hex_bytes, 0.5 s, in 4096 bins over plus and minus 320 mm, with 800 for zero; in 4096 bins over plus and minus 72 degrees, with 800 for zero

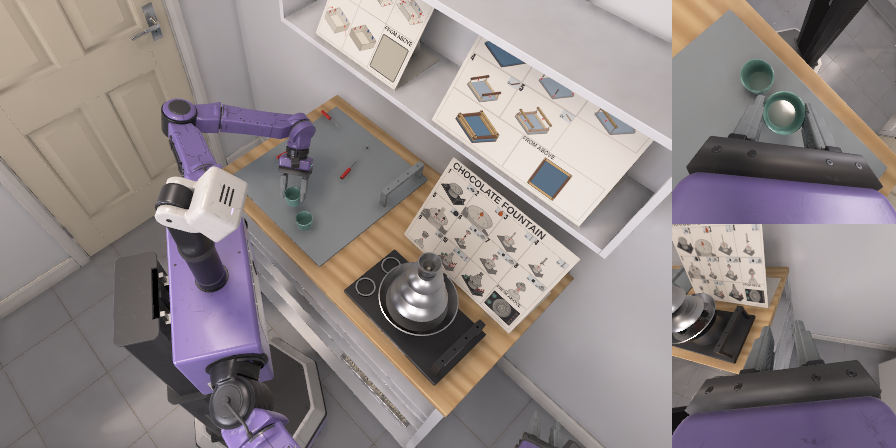R 429 1069 185, 40 53 75, 89 0 -46, 31. L -132 1241 884, -13 82 -55, -98 0 22, 52. Base. Camera 1325, 0 85 53, 100 0 0

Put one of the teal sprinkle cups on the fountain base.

800800800800800800AB19634C381A89C80072E8D6800800800
